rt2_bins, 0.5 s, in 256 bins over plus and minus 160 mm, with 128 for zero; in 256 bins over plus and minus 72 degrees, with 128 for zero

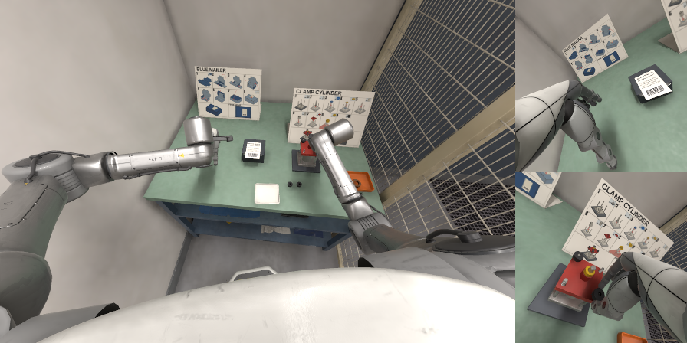R 638 -395 142, -1 -1 -100, 91 -41 -1, 15, tips 15 29 134, 16 71 134, 7 48 72, -10 43 64. L 642 82 209, 0 0 -100, -100 0 0, 104, tips 9 10 133, 25 -112 135, 6 -113 135, -11 -113 131. Base. Camera 127 -12 755, 57 -9 -82, -16 -99 0

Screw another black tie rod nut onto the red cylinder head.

0 128 128 127 129 128 231 231 129 131 128 128 125 129 127 128 135 128 128 135 128 127 128 128 128 128 0 128 128 128 128 128 128 128 128 128 128 128 128 128 128 128
